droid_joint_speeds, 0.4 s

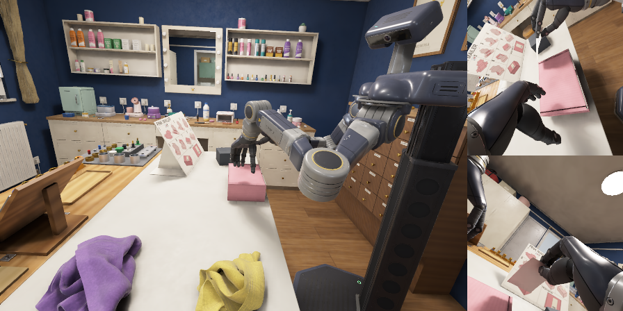R joints 46 42 -97 104 123 31 -86, 556 10 991, 79 40 -46, 41 21 89, 0, tips 15 41 123, 22 51 125, 4 52 126, -12 47 121, -27 49 109. L joints 62 74 -74 102 80 -80 -7, 471 225 950, -10 9 -99, -73 67 14, 90, tips 15 6 124, 21 -99 125, 4 -99 125, -12 -100 122, -28 -99 105. Torso joints 542. Base. Camera 192 953 1251, 40 -86 -32, -90 -43 5

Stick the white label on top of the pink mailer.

[-0.65, -0.30, 0.12, -0.13, -0.22, 0.45, -0.15, 1.00, 0.002, -0.001, 0.002, 0.000, 0.000, 0.000, 0.000, 0.000, 0.000, 0.000, 0.000, 0.000, 0.000, 0.000, 0.000, 0.00, 0.00, 0.00, 0.00, 0.00, 0.00, 0.00, 0.06, 0.000, 0.000, 0.000, 0.000, 0.000, 0.000, 0.000, 0.000, 0.000, 0.000, 0.000, 0.000, 0.000, 0.000, 0.000, 0.000, 0.000, 0.000, 0.000]
